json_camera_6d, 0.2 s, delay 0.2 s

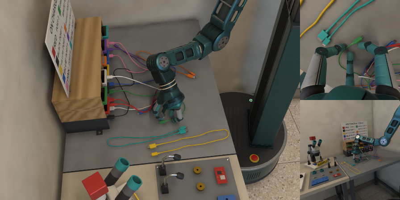R 77 61 1273, 3 62 78, -61 -61 51, 28, tips 0 -24 153, 29 17 153, -9 5 152. Base. Camera 1058, -6 -62 -78
{"arm": {"position": [0.077, 0.061, 1.273], "rotation": [-0.795, 0.486, -0.362, -0.605, -0.612, 0.509], "gripper": 0.028, "thumb": [0.000, -0.024, 0.153], "index": [0.029, 0.017, 0.153], "middle": [-0.009, 0.005, 0.152]}, "base": [0.000, 0.000, 0.000]}

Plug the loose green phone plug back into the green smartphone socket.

{"arm": {"position": [0.077, 0.056, 1.267], "rotation": [-0.795, 0.486, -0.362, -0.605, -0.612, 0.509], "gripper": 0.028, "thumb": [0.000, -0.024, 0.153], "index": [0.029, 0.017, 0.153], "middle": [-0.009, 0.005, 0.152]}, "base": [0.000, 0.000, 0.000]}
